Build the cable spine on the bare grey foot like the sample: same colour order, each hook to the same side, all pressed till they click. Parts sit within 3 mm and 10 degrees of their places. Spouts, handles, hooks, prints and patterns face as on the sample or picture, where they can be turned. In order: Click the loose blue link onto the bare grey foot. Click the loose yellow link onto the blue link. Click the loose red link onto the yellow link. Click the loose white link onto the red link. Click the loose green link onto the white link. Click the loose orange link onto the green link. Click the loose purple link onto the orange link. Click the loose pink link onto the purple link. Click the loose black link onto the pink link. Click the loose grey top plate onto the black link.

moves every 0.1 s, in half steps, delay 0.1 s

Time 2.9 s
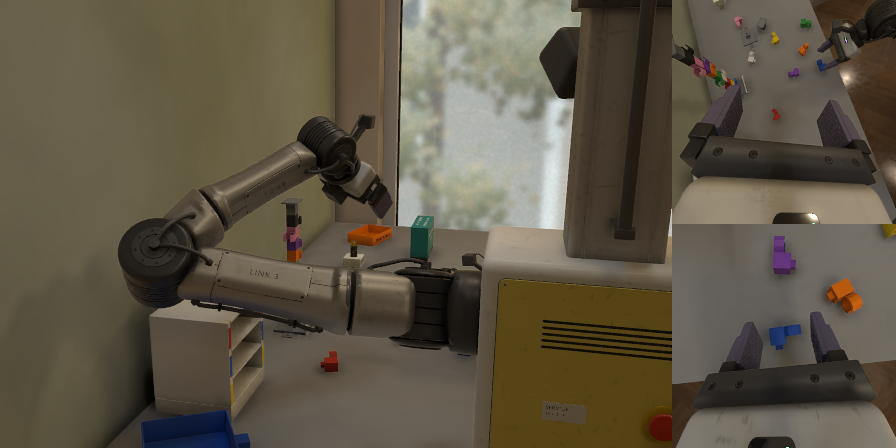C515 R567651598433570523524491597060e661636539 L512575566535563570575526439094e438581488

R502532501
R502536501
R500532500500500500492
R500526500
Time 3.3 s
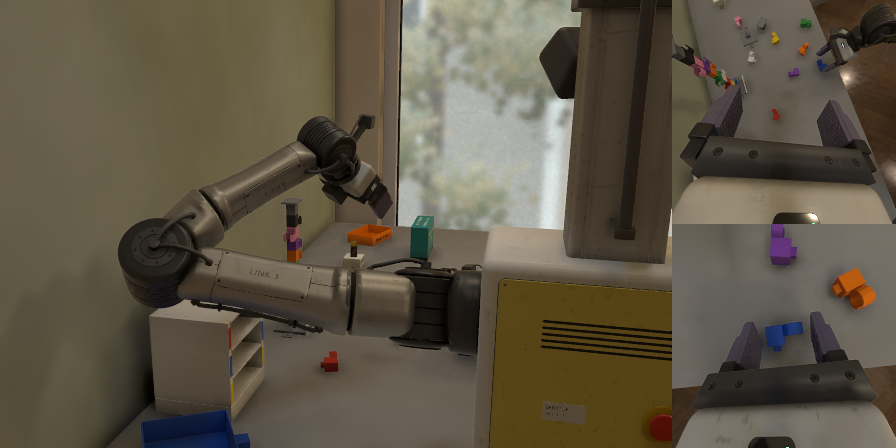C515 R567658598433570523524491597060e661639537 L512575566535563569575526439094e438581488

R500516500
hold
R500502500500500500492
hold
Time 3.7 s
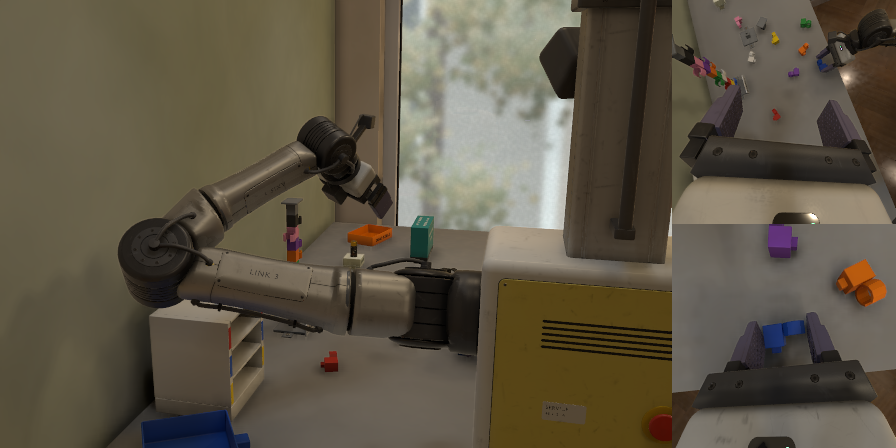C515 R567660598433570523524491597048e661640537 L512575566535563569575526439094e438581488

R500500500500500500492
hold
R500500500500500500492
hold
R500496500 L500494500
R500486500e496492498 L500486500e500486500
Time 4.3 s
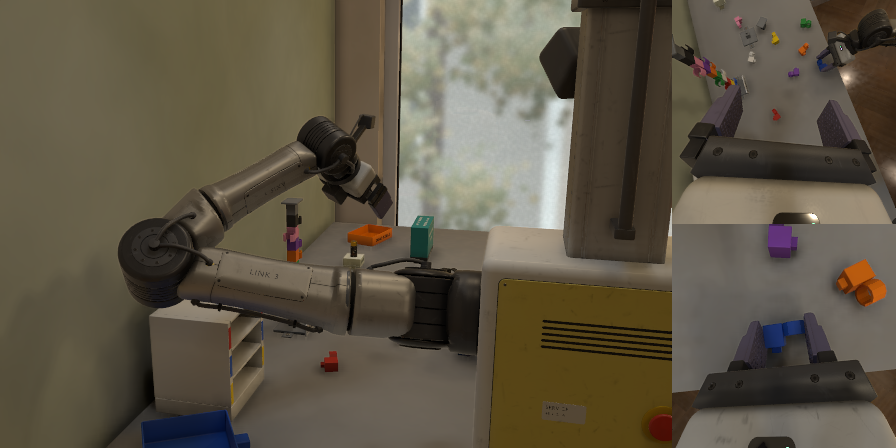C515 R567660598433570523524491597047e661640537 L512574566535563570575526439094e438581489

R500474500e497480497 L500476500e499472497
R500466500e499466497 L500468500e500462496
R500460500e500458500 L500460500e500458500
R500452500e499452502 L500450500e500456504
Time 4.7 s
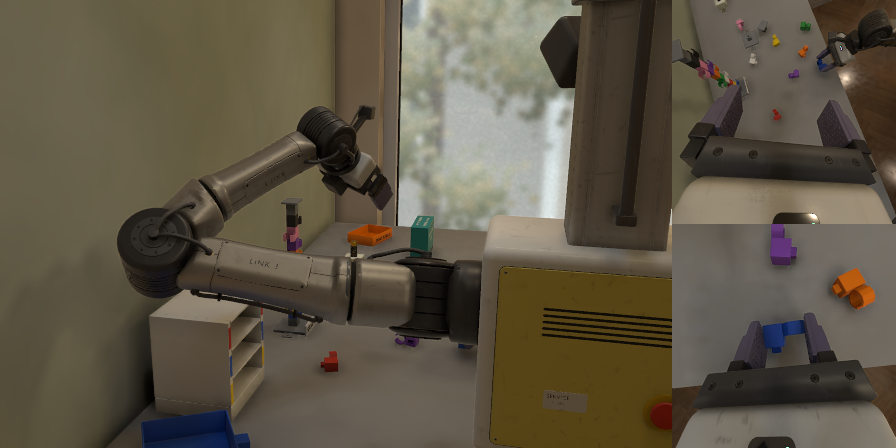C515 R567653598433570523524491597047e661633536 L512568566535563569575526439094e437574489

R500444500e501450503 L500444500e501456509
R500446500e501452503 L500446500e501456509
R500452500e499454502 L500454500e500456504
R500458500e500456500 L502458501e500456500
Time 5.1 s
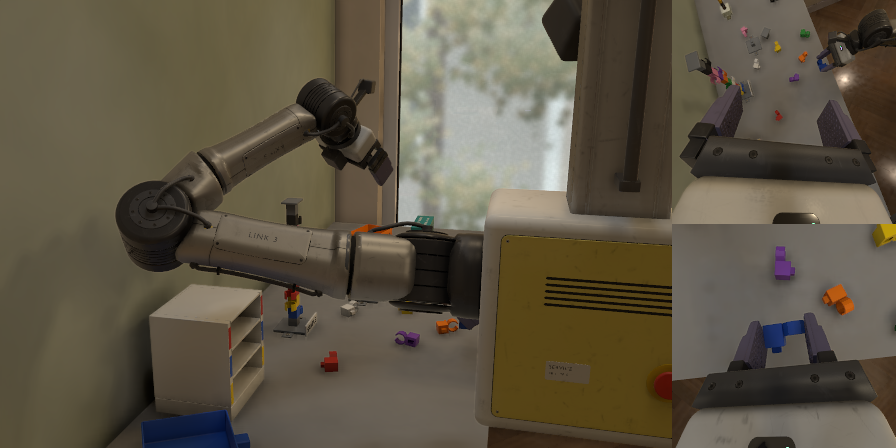C515 R567643598433570523524491597047e661623537 L512557566535563570575526439094e438564490

R500458500e500458500 L500458500e500456500
R500460500e500458500 L500460500e501458498
R500458500e500458500 L500458500e500458500
R500456500e500458500 L500456500e500458500
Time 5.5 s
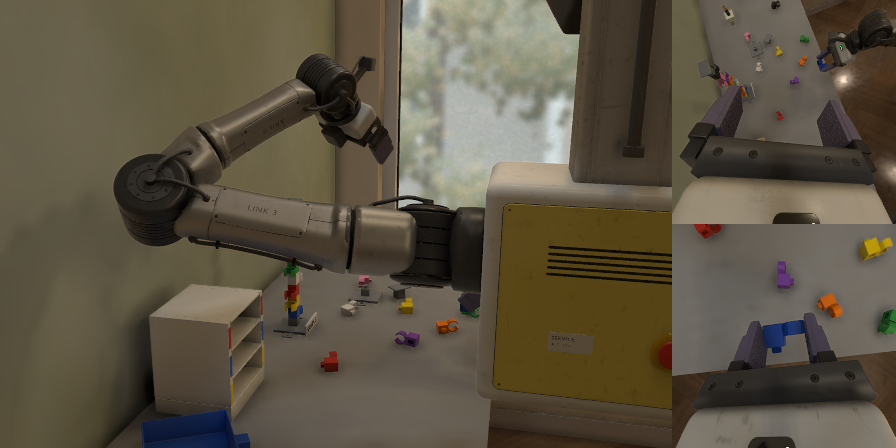C515 R567634598433570523524491597047e661614537 L512549566535563569575526439094e438555490

R500458500e500458500 L500458500e500458500
R500462500e498460499 L500462500e499458497
R500458500e500456500 L500456500e500456500
R500456500e500456500 L500456500e501454498
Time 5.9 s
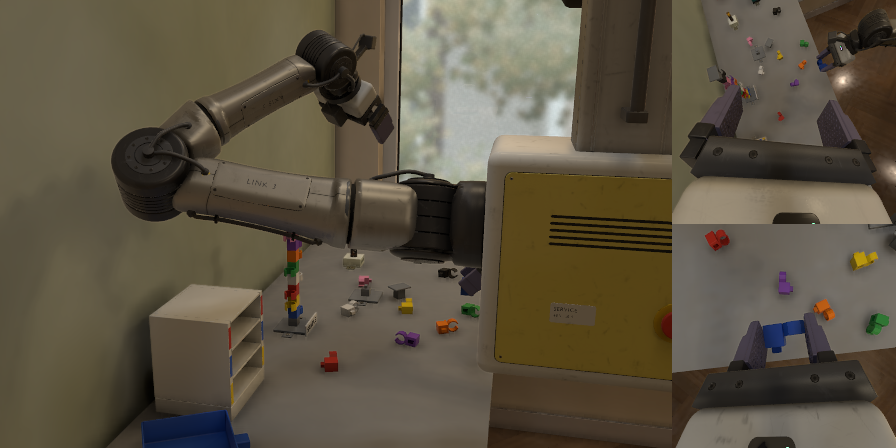C515 R567625598433570523524491597047e661605537 L512539566535563569575526439094e438546490

R499458502e500458500 L500458500e501456498
R500460500e500460500 L500460500e500460500
R500460500e500460500 L500460500e500460500
R500458500e500460500 L500460500e499460502
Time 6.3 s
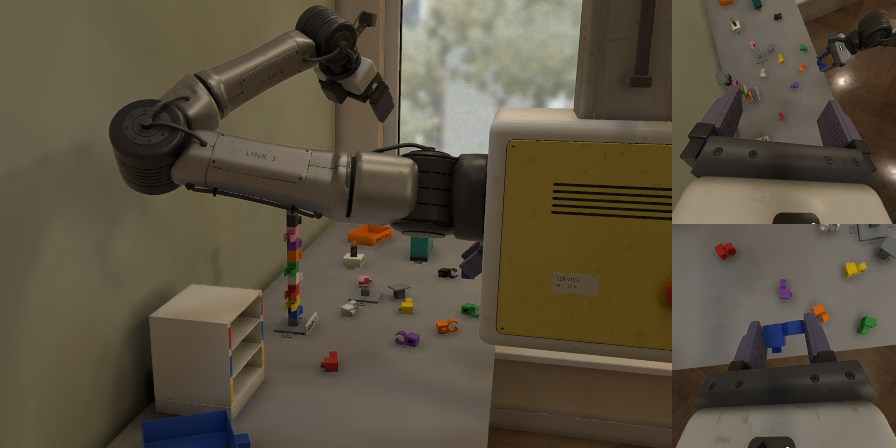C515 R567616598433570523524491597047e661596537 L512530566535563569575526439094e438537490

R500458500e500458500 L500458500e500458500
R500458500e500458500 L500458500e500458500
R500460500e500458500 L500460500e500458500
R500462500e500460500 L500462500e499458497
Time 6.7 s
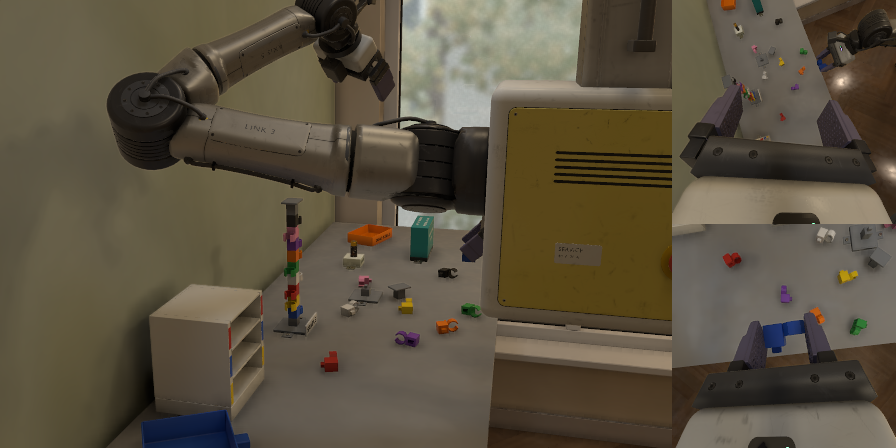C515 R567607598433570523524491597047e661587537 L512521566535563569575526439094e438528490

R500466500e499464497 L500466500e500456494
R500476500e499470497 L500476500e500462489
R500486500e499482497 L500486500e500478494
hold
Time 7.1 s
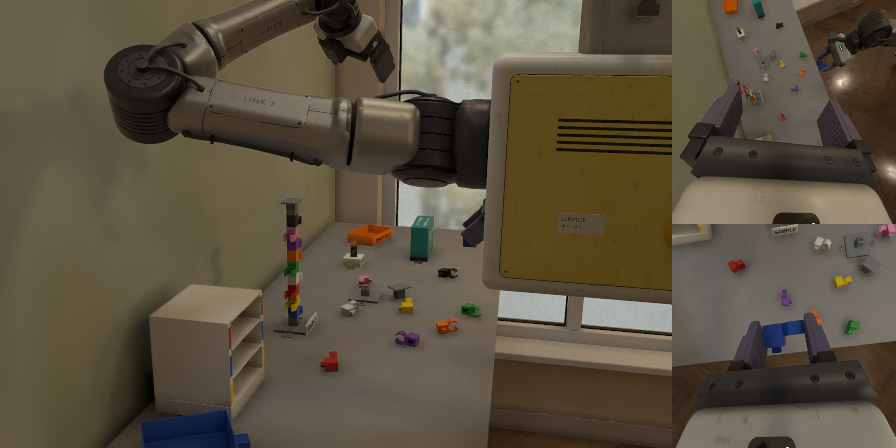C515 R567601598433570523524491597047e660581536 L512515566535563569575526439094e438521488

hold
hold
hold
hold
B500500501
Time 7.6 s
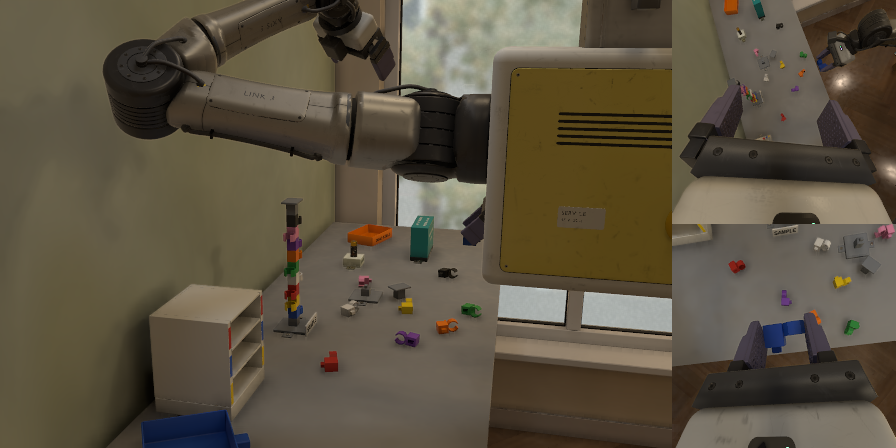C515 R567601598433570523524491597047e660581536 L512515566535563569575526439094e438521488

B501500504
B503500510
B505500517
B506500523
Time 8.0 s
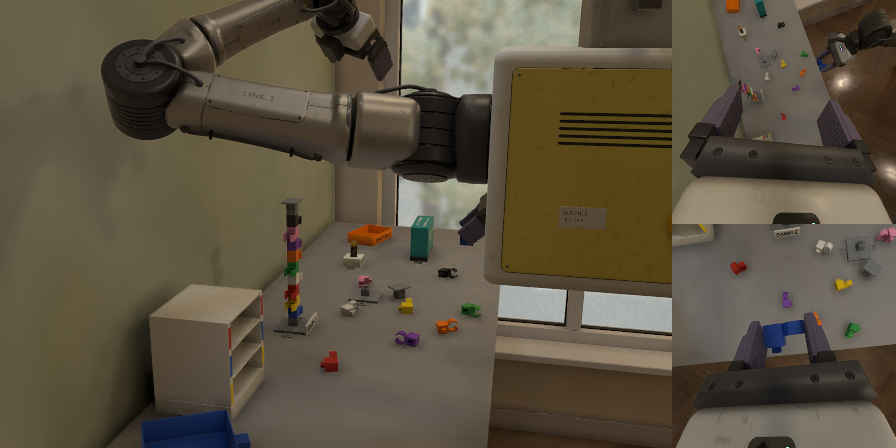C515 R563601598432570521521491597047e659581539 L510515565533563570576526441094e437521485

B508500529
B510500535
B512499540
B514498545
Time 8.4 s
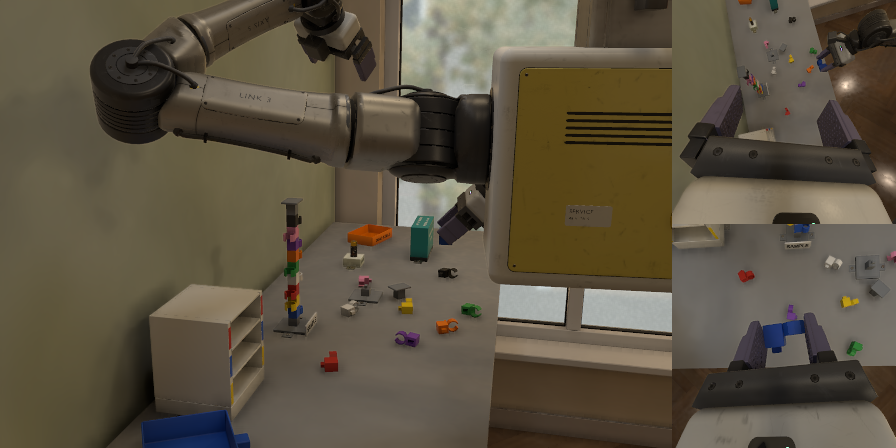C515 R551600600430570514511491599047e651581550 L501515561526563573582526449094e436521474

B516498551
B518498556
B520496561
B521494565
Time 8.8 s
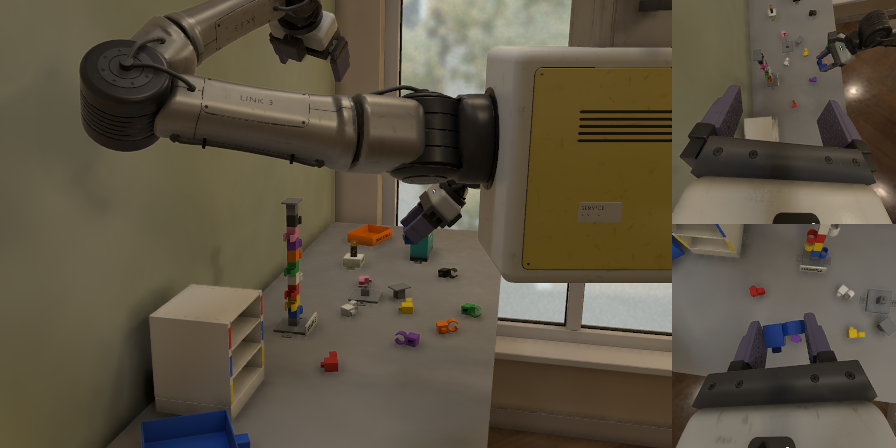C515 R528600599429570501492491599047e639581567 L486515552512563577590526465094e439521457

B524493569
B526492572
B527489575
B527487578
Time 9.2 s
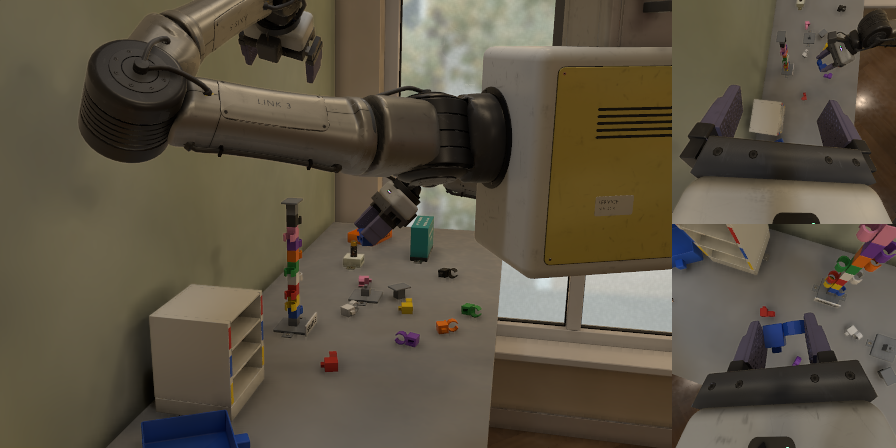C515 R506600595430570486471491595047e620581587 L475515539495563578595526485094e448521437

B528485581
B529482584
B529479585
B528477586
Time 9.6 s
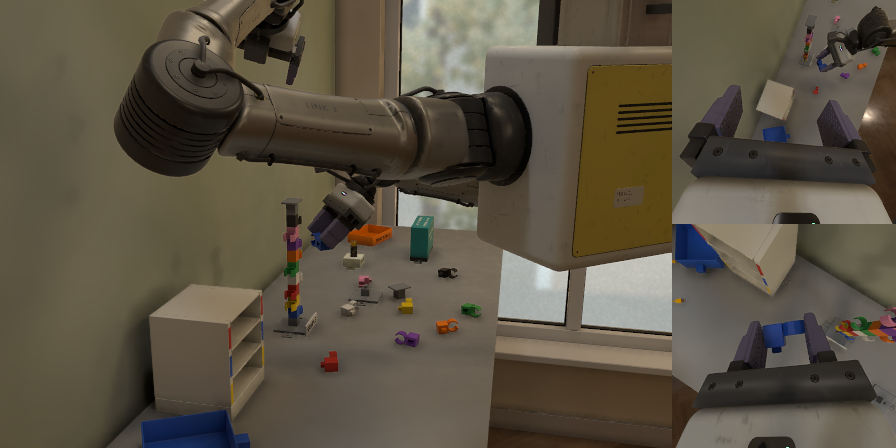C515 R487600586435570471451491587047e598581605 L469515525478563575596526506094e468521418

B527476587
B525474587
B523472587
B521471586
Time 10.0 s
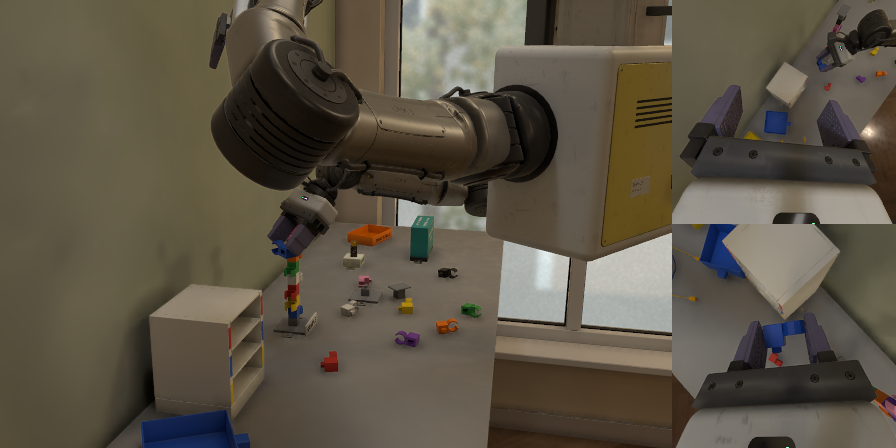C515 R472600571445570455430491571047e574581617 L470515507460563567591526531094e496521403

B519470585
B517470584
B514471582
B511471579
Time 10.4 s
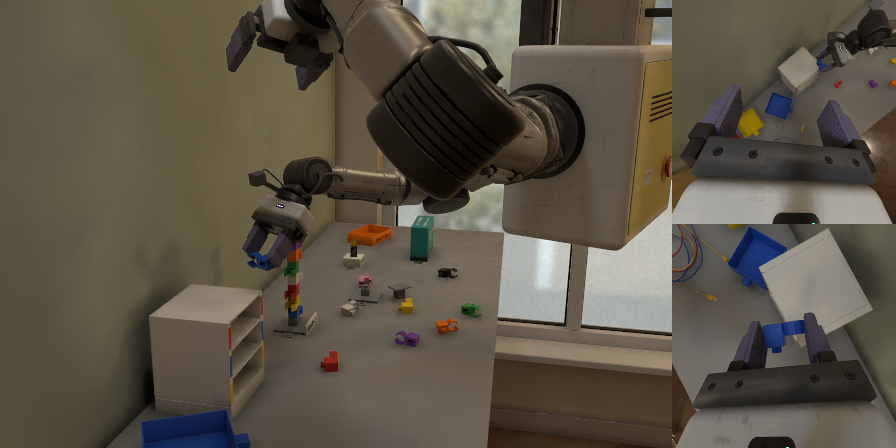C515 R465600552458570443415491552047e552581622 L479515490444563554581526553094e530521396

B509472576
B507473574
B505475570
B504477566
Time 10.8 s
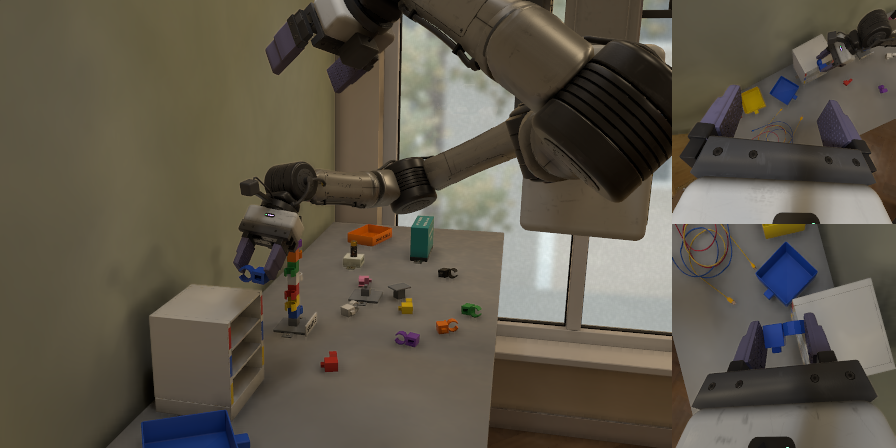C515 R466600533471570435406491532047e535581621 L493515476434563541567526569094e564521395

B502480562
B500482558
B500483553
B500485547
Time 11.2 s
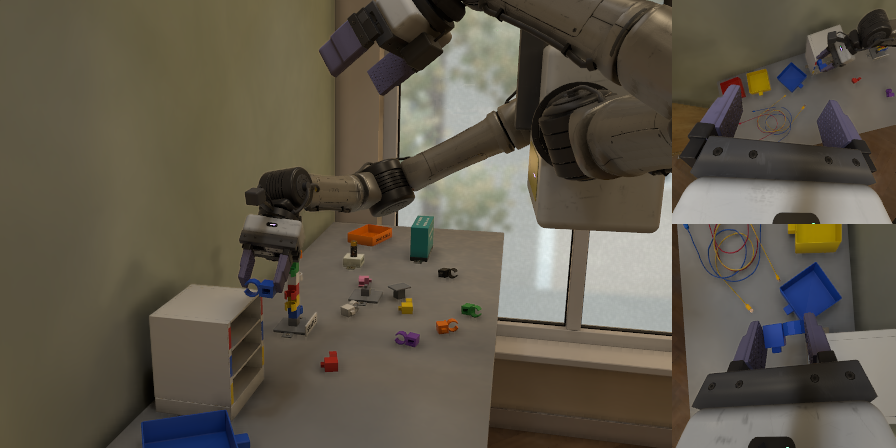C515 R471601517483570431402491515047e524581616 L508515465428563529554526580094e592521398

B499488542
B498490536
B499491531
B499493525
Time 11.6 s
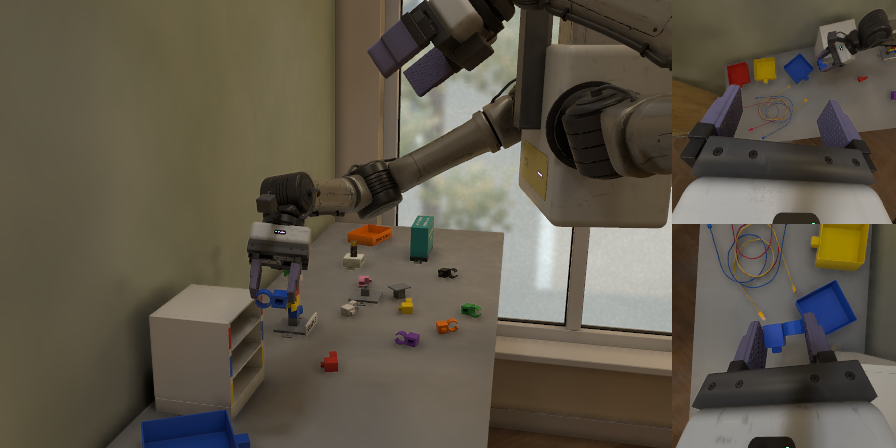C515 R477601506492570429400491503047e518581611 L520515459425563520544526586094e609521402

B499496519
B500499512
B500500506
hold
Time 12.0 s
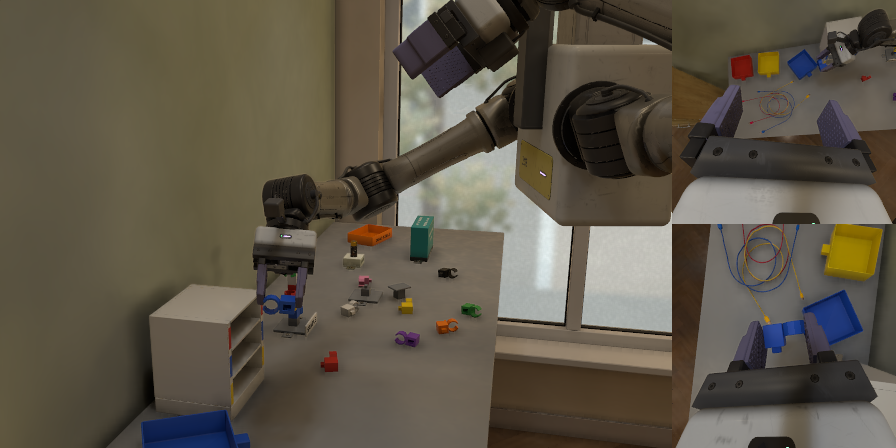C515 R478600502494570429400491500047e516581608 L523515457424563517541526587094e616521403

hold
hold
hold
hold
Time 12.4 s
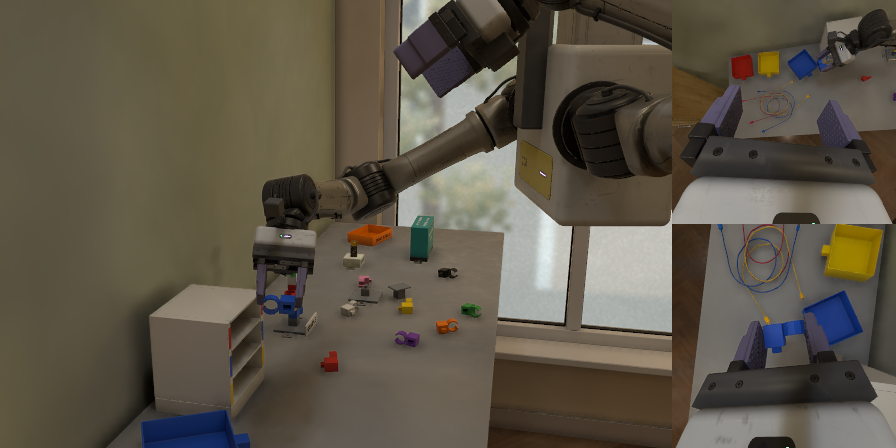C515 R478600502494570429400491500047e516581608 L523515457424563517541526587094e616521403

hold
E498500
E486500
E463500
E434500
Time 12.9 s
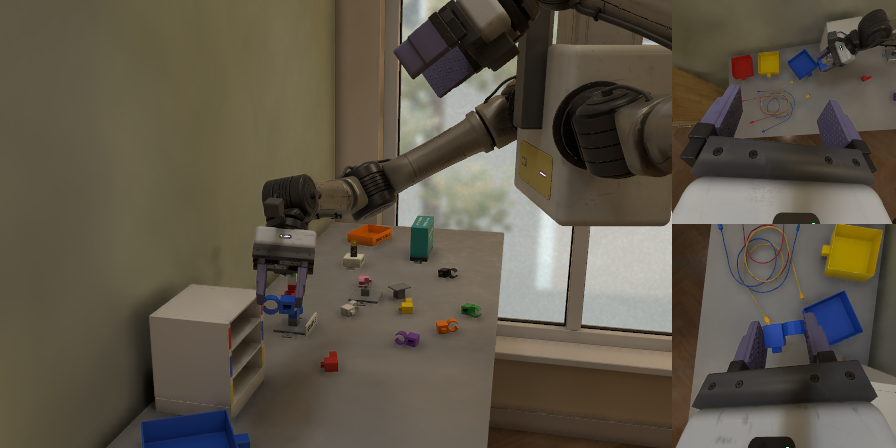C515 R478600502494570429400491500047e516581608 L523515457424563517541526587094e616521403

E405500
E378500
E356500
E341500
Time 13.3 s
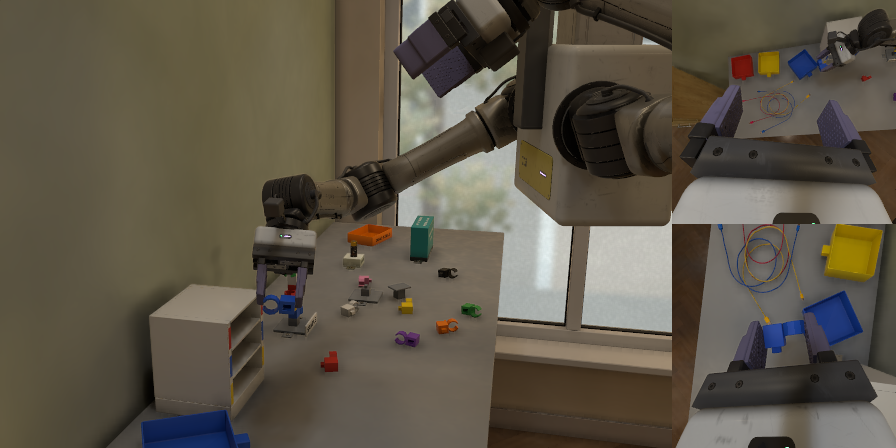C515 R478600502494570429400491500047e516581608 L523515457424563517541526587094e616521403

E332500
E331500
E336500
E349500
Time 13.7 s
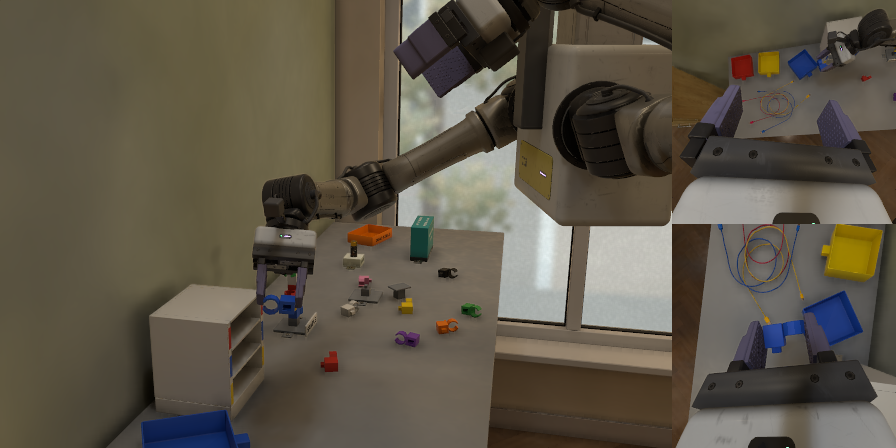C515 R478600502494570429400491500047e516581608 L523515457424563517541526587094e616521403

E369500
E394500
E423500
E454500
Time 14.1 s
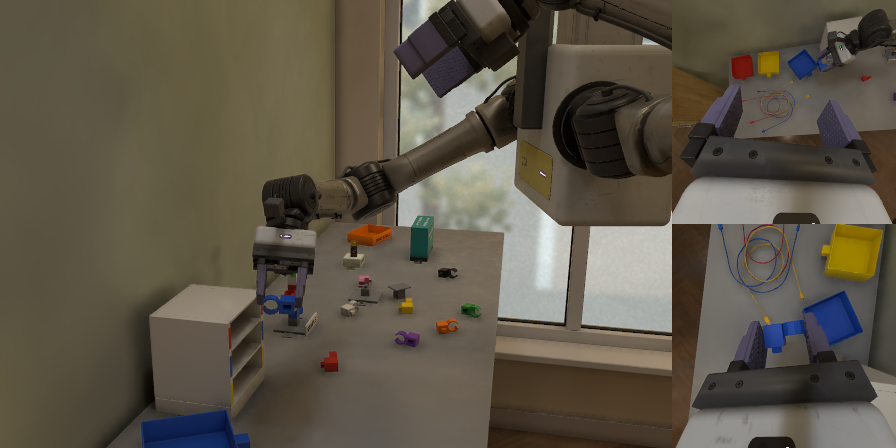C515 R478600502494570429400491500047e516581608 L523515457424563517541526587094e616521403

hold
hold
hold
hold
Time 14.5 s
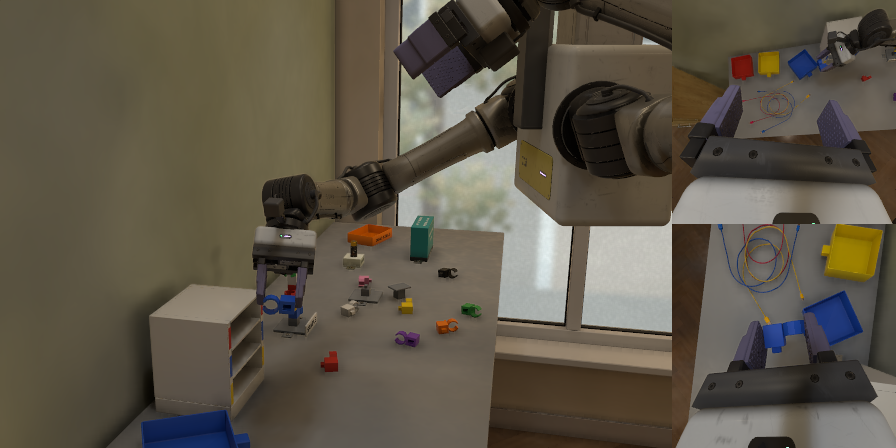C515 R478600502494570429400491500047e516581608 L523515457424563517541526587094e616521403

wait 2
R500494504502502501500
R499486513503504503500
R497478535506510507500
R497474561511518511500
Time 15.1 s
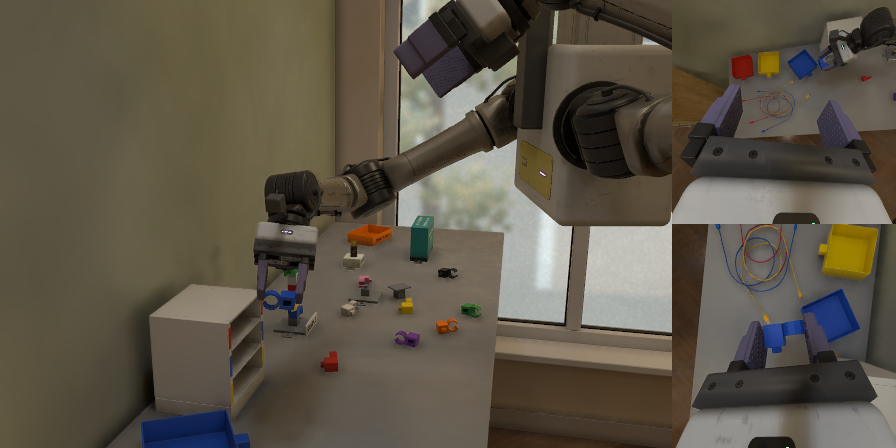C515 R478597507487572432401487505047e515579611 L523515457424563517541526587094e616521403

R498476585514524514500
R501480600516528515500
R504484607516530515500
R507486611516534513500
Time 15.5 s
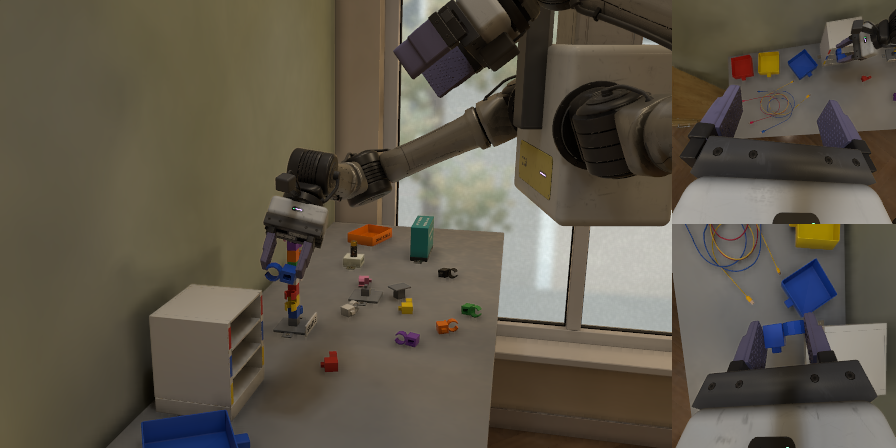C515 R478593526469576443405476521047e516577628 L523515457424563517542526587094e616521403

R508488613515536510500
R509490611512536507500
R511494612511536504500
R513496613510538502500
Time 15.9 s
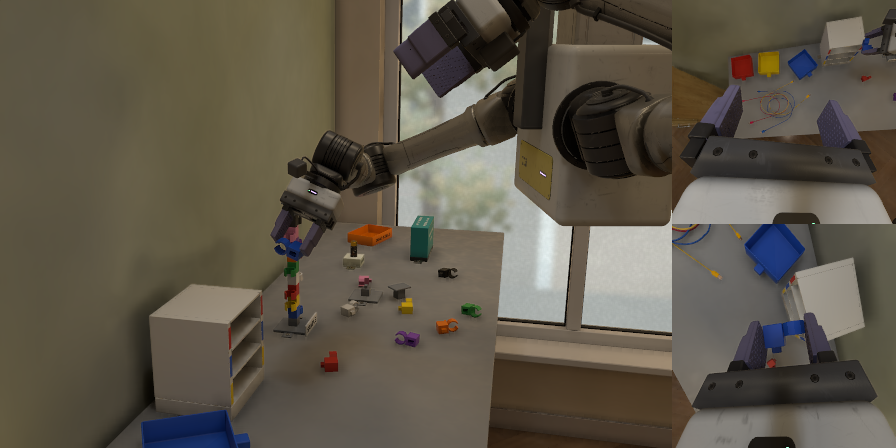C515 R480591550451578461415468542047e520575645 L523515457424563517542526587094e616521403

R515496614510538497500
R517498614507538494500
R517502613506538491500
R520504611505538487500
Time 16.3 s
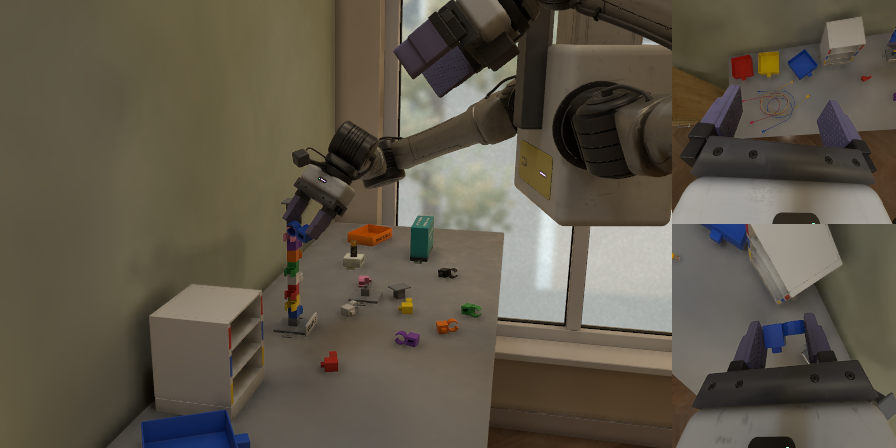C515 R484590574445581480429468563047e528574660 L523515457424563517542526587094e616521403

R520506611505536483500
R521508610504534480500
R523512610503534477500
R525514609501532477500
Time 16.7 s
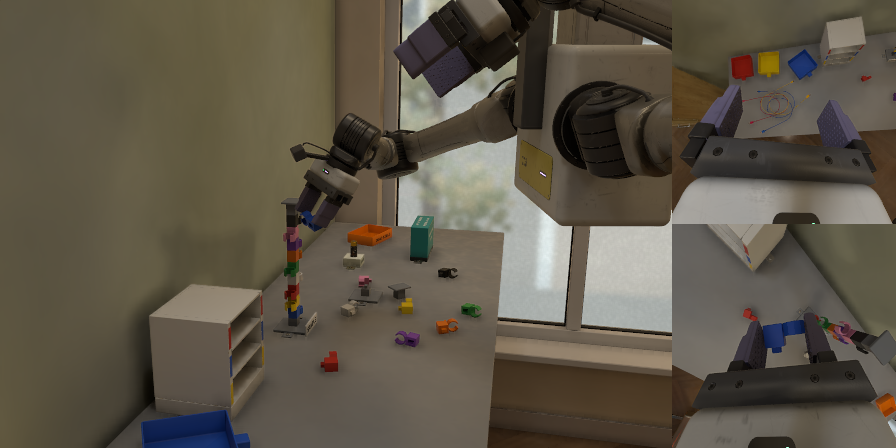C515 R489591597453588495444475579047e538571674 L523515457424563517541526587094e616521403

R526514607500530474500
R527516605500528472500
R527518605500526472500
R527520604499526471500
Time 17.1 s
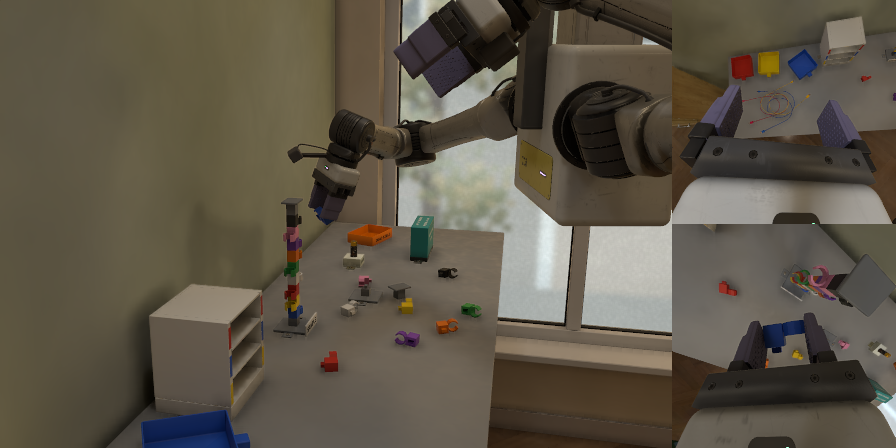C515 R494595620471596503457484589047e551566686 L523515457424563517541526587094e616521403

R530524603497526469500
R529528600499524470500
R529530600499522470500
R530534598500522468500
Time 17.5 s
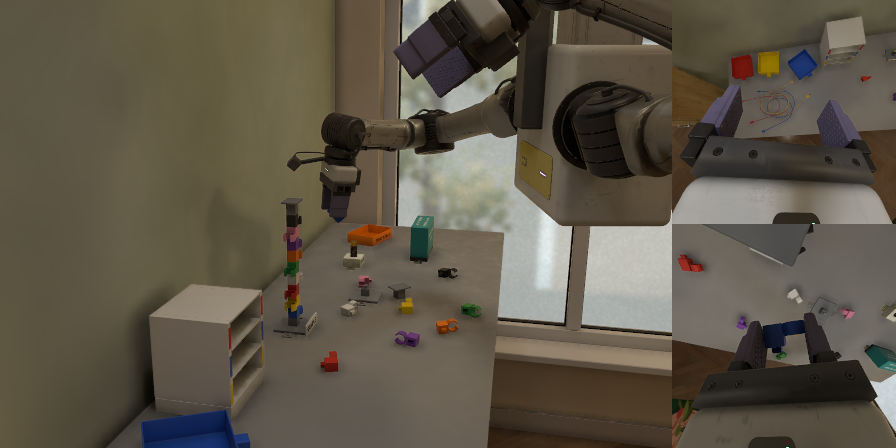C515 R501601645497600504474495596047e564561695 L523515457424563517541526587094e616521403

R531540594498522467500
R530546592498522467500
R530550587500522468500
R530556581500520468500
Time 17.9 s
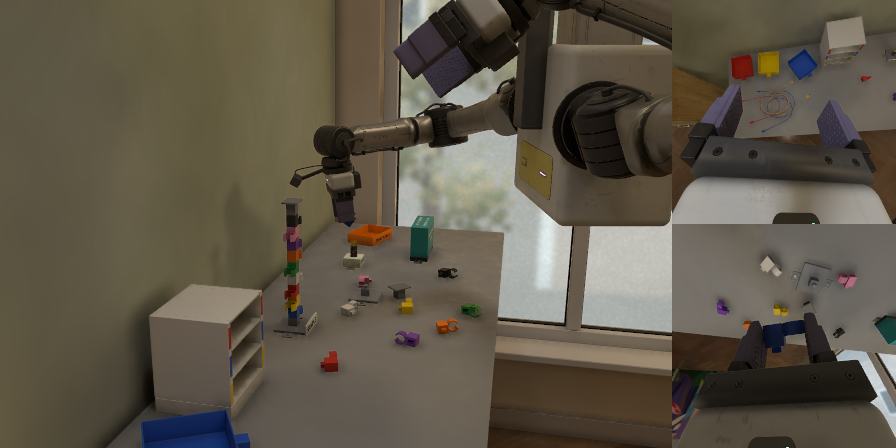C515 R507610662519598502487500599047e571558698 L523515457424563517541526587094e616521403

R530564575498520467500
R529572568498520467500
R526580558498520467500
R526584547500520468500
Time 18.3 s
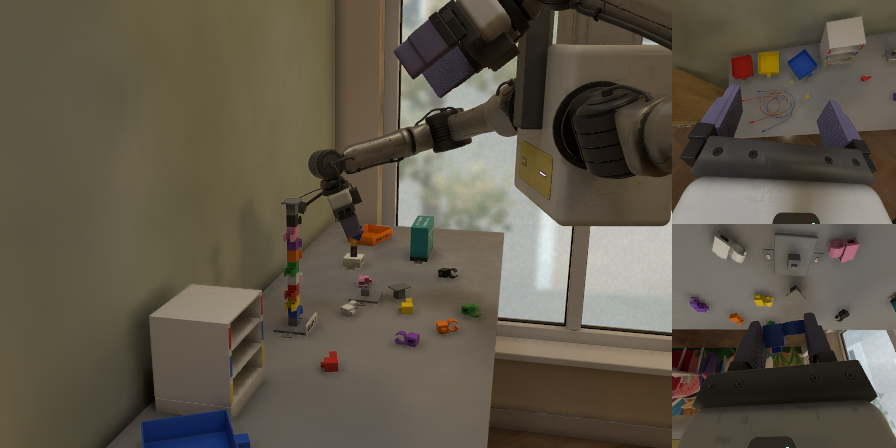C515 R514628678545589494505504600047e570563697 L523515457424563517541526587094e616521403

R523590533500518468500
R520592521500518468500
R515586510499518471500
R512576503499516476500
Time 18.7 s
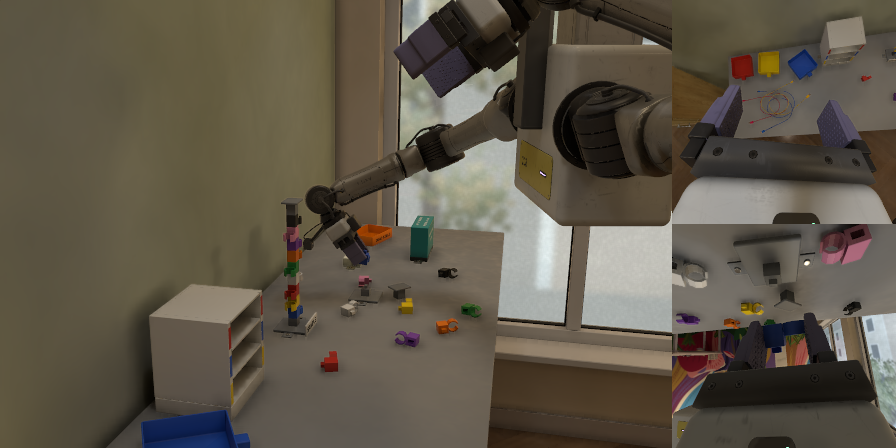C515 R518646682563576486520502598047e563574689 L523515457424563517541526587094e616521403

R507556499499510480500
R503536499501506487500
R500518500500504494500
R500508500501502498500
